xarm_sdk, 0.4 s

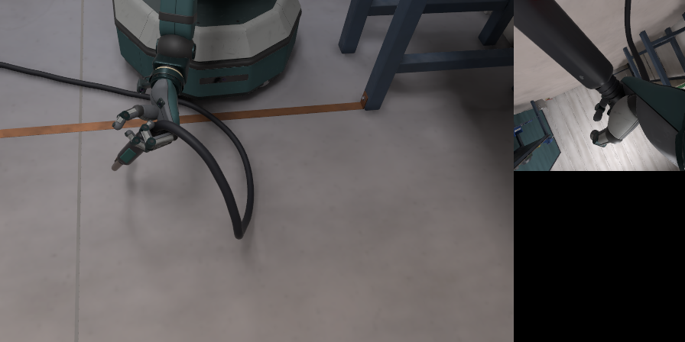R 701 -262 411, 59 -79 18, 77 50 -39, 7, tips 1 15 121, 19 33 103, 6 40 64. Base. Camera 1254 -224 1102, -54 20 -81, 22 97 10
arm.set_servo_cartesian([701.2, -261.9, 411.4, -65.5, 64.7, -120.5])
arm.set_gripper_position(60)
arm.move_thumb(1.1, 14.6, 121.4)
arm.move_index(18.5, 32.6, 103.1)
arm.move_middle(6.0, 40.1, 64.5)
base.move(0.0, 0.0, 0.0)

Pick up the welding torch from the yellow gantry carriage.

arm.set_servo_cartesian([701.6, -261.1, 413.0, -68.0, 65.3, -122.7])
arm.set_gripper_position(56)
arm.move_thumb(1.1, 14.7, 121.4)
arm.move_index(18.5, 32.5, 102.9)
arm.move_middle(5.8, 40.0, 63.4)
